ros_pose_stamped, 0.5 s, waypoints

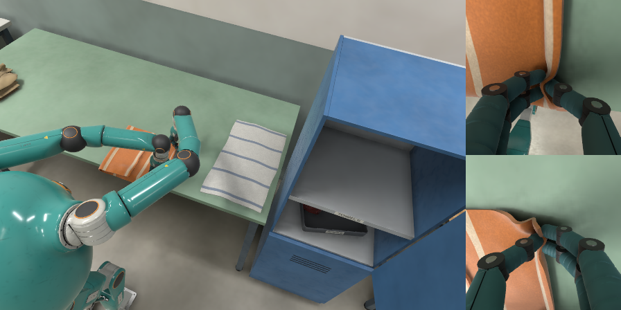R 624 -220 820, 0 13 -99, -1 -99 -13, 0, tips 0 -8 146, 12 5 147, -12 5 147. L 448 -216 819, -1 13 -99, 1 -99 -13, 0, tips 0 9 145, 12 -5 147, -12 -5 147. Base. Camera -159 -655 1911, 61 13 -79, 32 -94 9
right_pose: {position: {x: 0.6242, y: -0.2196, z: 0.8199}, orientation: {x: -0.998, y: 0.004, z: -0.002, w: 0.065}}
right_gripper: {position: 0.0000}
right_thumb: {thumb_x: 0.0000, thumb_y: -0.0084, thumb_z: 0.1458}
right_index: {index_x: 0.0115, index_y: 0.0050, index_z: 0.1469}
right_middle: {middle_x: -0.0115, middle_y: 0.0045, middle_z: 0.1468}
left_pose: {position: {x: 0.4476, y: -0.2159, z: 0.8189}, orientation: {x: -0.998, y: -0.004, z: 0.003, w: 0.063}}
left_gripper: {position: 0.0000}
left_thumb: {thumb_x: 0.0000, thumb_y: 0.0088, thumb_z: 0.1453}
left_index: {index_x: 0.0115, index_y: -0.0053, index_z: 0.1467}
left_middle: {middle_x: -0.0115, middle_y: -0.0052, middle_z: 0.1467}
base: {forward: 0.0000, left: 0.0000, turn_left: 0.000}

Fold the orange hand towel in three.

right_pose: {position: {x: 0.6245, y: -0.2113, z: 0.8457}, orientation: {x: -0.997, y: 0.004, z: -0.002, w: 0.072}}
right_thumb: {thumb_x: 0.0000, thumb_y: 0.0221, thumb_z: 0.1257}
right_index: {index_x: 0.0115, index_y: -0.0193, index_z: 0.1328}
right_middle: {middle_x: -0.0115, middle_y: -0.0194, middle_z: 0.1328}
left_pose: {position: {x: 0.4472, y: -0.2086, z: 0.8438}, orientation: {x: -0.999, y: -0.004, z: 0.002, w: 0.044}}
left_thumb: {thumb_x: 0.0000, thumb_y: -0.0206, thumb_z: 0.1263}
left_index: {index_x: 0.0115, index_y: 0.0187, index_z: 0.1327}
left_middle: {middle_x: -0.0115, middle_y: 0.0192, middle_z: 0.1328}
